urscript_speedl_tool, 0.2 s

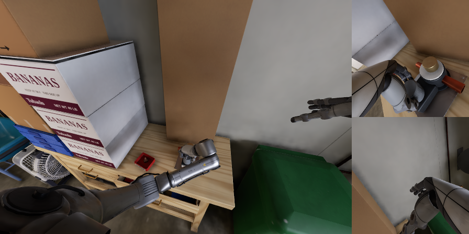R 407 226 317, -39 60 70, 86 -4 51, 104, tips 9 -10 133, 25 112 135, 7 113 135, -11 113 131. L 74 706 463, 1 100 0, 81 -1 -58, 49, tips 13 -18 134, 26 -83 135, 6 -84 135, -11 -44 71. Camera 789, 0 62 78, 100 0 0

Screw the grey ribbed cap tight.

speedl(in_tool([0.001, -0.002, 0.000, 0.00, 0.00, 0.00]), a=5) # right
rq_move(0) # right
set_thumb([0.000, 0.000, 0.000]) # right
set_index([0.000, 0.000, 0.000]) # right
set_middle([0.000, 0.000, 0.000]) # right
set_ring([0.000, 0.000, 0.000]) # right
speedl(in_tool([-0.003, 0.000, 0.000, -0.02, -0.01, -0.03]), a=5) # left
rq_move(150) # left
set_thumb([0.001, -0.006, 0.000]) # left
set_index([0.000, -0.001, 0.000]) # left
set_middle([0.002, 0.002, 0.000]) # left
set_ring([0.000, 0.000, 0.000]) # left
